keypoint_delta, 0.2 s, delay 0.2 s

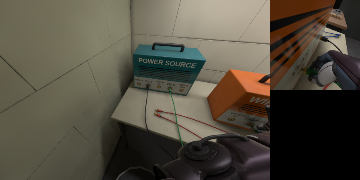R 653 493 211, -2 91 42, 93 18 -33, 9, tips 12 29 105, 21 51 105, 5 50 104, -9 36 47, -18 35 43. Base. Head -28 43. Camera 1359, 0 68 73, 100 0 0

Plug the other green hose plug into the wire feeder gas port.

R498498501509501497492498504t507521491i497486494m500495498r500500500l500500500 B500500500
